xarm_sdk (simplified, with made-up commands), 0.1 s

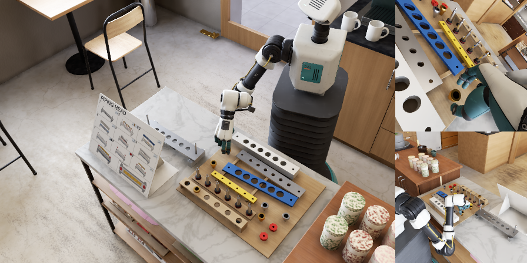R 423 -271 861, 0 0 -100, 99 13 0, 42, tips 15 18 124, 23 75 126, 6 75 126, -10 40 66, -21 39 60. Base. Camera 1489 112 2160, -62 -31 -73, -39 92 -6
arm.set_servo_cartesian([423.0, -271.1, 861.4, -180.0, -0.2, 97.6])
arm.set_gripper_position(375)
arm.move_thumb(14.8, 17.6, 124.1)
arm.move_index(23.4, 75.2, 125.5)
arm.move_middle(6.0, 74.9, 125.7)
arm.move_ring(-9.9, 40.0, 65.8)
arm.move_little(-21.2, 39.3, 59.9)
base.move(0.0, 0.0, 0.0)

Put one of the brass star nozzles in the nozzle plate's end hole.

arm.set_servo_cartesian([423.2, -271.0, 847.8, -180.0, -0.1, 97.7])
arm.set_gripper_position(288)
arm.move_thumb(14.8, 22.0, 125.0)
arm.move_index(23.4, 71.0, 125.5)
arm.move_middle(6.0, 68.9, 125.7)
arm.move_ring(-10.2, 40.1, 65.3)
arm.move_little(-21.3, 39.3, 59.8)
base.move(-0.1, 0.1, 0.0)
